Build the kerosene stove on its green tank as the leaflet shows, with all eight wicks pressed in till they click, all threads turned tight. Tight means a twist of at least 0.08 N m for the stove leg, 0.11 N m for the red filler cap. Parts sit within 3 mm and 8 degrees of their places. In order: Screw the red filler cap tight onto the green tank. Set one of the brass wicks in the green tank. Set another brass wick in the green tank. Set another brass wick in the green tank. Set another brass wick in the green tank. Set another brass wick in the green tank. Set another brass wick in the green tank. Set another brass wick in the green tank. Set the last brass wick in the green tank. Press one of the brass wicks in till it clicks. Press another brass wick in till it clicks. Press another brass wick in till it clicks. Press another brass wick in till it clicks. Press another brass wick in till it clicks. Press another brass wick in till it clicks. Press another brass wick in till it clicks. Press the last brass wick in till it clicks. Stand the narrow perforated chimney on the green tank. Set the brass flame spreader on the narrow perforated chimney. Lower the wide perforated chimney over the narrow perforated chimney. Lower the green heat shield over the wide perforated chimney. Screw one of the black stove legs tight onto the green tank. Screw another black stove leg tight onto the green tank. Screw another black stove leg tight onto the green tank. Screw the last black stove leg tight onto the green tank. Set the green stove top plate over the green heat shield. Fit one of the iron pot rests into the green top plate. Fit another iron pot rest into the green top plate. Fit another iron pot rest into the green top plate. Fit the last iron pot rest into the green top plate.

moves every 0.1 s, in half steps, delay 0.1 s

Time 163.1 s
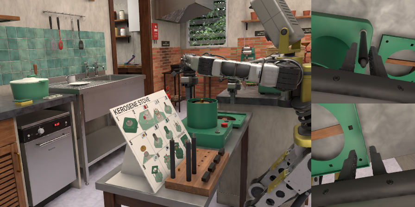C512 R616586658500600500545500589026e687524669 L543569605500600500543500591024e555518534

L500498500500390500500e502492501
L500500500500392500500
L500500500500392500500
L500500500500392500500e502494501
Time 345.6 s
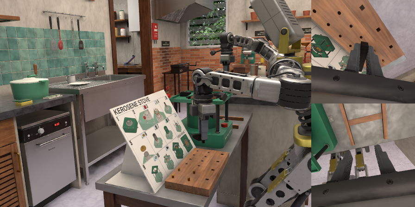C512 R598543629500600500543500590045e658501666 L539578476500600499519499402013e592531428

L502478543500536500500
L502478543500538500500
L502478541500538500500
L504480542500536500500
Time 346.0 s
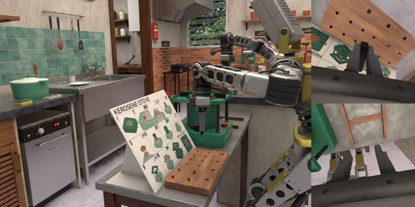C512 R598543629500600500543500590045e658501666 L539573487500600500487500401013e585529431

L502480543500536500500
L502478543500536500500
L502478543500536500500
L502480541500536500500
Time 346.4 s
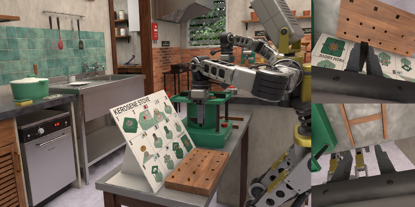C512 R598543629500600500543500590045e658501666 L540568496500600500460500408013e578526435

L502480541501536498500
L502478541500536500500
L504478544502536501500e471480528
L504480544502538501500e473476529
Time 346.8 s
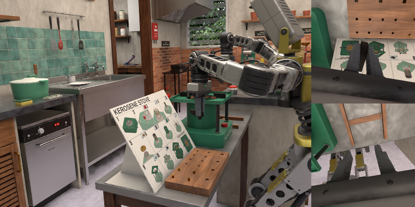C512 R598543629500600500543500590045e658501666 L541564504500600500439500421013e571523440

L502480543500538500500
L502480541500536500500
L502478541500536500500
L502478543500536500500
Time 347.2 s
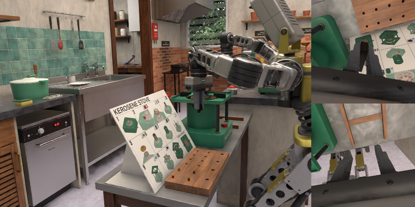C512 R598543629500600500543500590045e658501666 L541559515500600500417500445013e564519447

L504480544500536500500
L504480544500536500500
L502480543502536501500
L502480543502536501500
